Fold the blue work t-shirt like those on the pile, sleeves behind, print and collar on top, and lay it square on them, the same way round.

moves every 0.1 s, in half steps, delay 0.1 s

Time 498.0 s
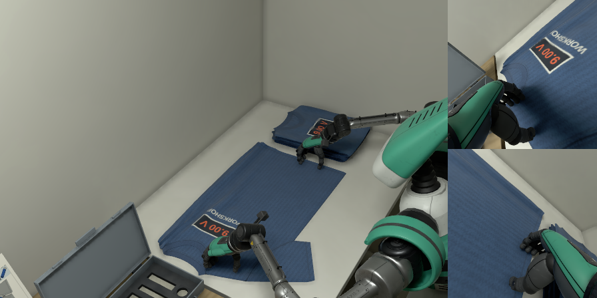C534 R567804669500600500416500554060t515509624i521584625m504584625r487584622l472587609e673752658 L486804542500600500584500446059t514490624i521416625m504416625r487416622l472413609e540757449

R502506498 L500506500
R502508498 L500506500
R502508500 L500506500
R500508500 L500506500
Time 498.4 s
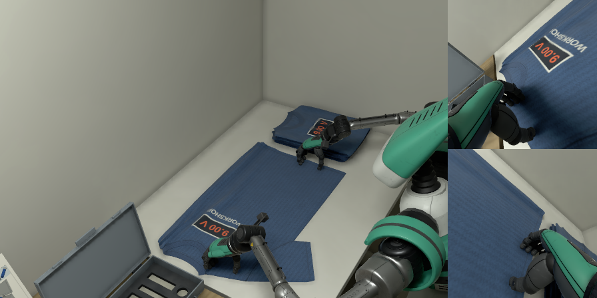C534 R567805669499600501416499554060t515509624i521584625m504584625r487584622l472587609e673752658 L486806542500600501584500446059t514490624i521416625m504416625r487416622l472413609e540758449

Rm501500500 L500508500
L500508500
Ri500501500
Rt501500500 L500508500t501501500
Li500499500
Rm500500501
R500508500t501502500i500499500m500498500r500499500l500498500 Lt501499500i500501500r500502500l500503500
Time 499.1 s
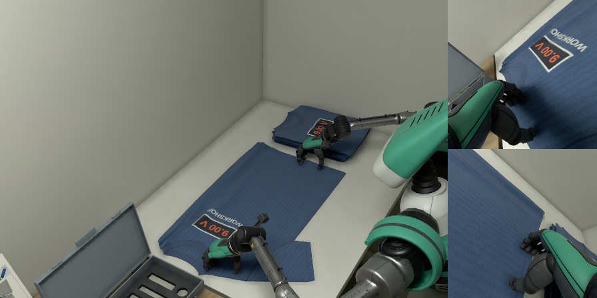C534 R567805669499600501416499554060t515509624i521584625m504584625r487584622l472587609e673752658 L486806542500600501584501446059t515490624i521416625m504416625r487416622l472413609e541758449

Rt501506500i500497500m500499500r500494500l500494500 Lt501494500i500503500m500501500r500506500l500507500
R498508500t501513500i500494500m500497500 L498508500t501489500i500506500m500503500
R496508503498500498500t501522497i500489499m500494499l500496500 L496508503t501480498i500510500m500505500r500504500
R496508503t502530494i499483498m500491499r500497500l500497500 L496506503t502473494i499515498m500509499r500503500l500502500
R496506503t501522495m500491499r500494500l500494500 L496508503t501479495i499514498m500509499r500505500l500505500
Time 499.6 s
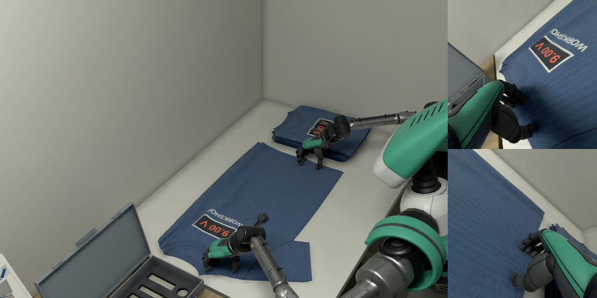C534 R567805669499600500416499554044t516521624i521578625m504581624r487579622l472581609e673752658 L485806542500600501584501446045t515480624i521421625m504419625r488421622l472420609e540758449

R496506503t501509498i500491499m500494500r500493500l500494500 L496506503t500491498i500509499m500507500r500506500l500506500
R497506505t500496502i500499501m500498501r500497500l500497500 L496506503t499504502i500501501m500502501r500503500l500503500
Rt499485504i501505501m500501501l501500500 Lt499513504i500496501m500498501r500499500l500499500
R498506502t498480504i501509502m500504502r500503500l501503500 L498506502t499518504i500492501m500497501l500497500
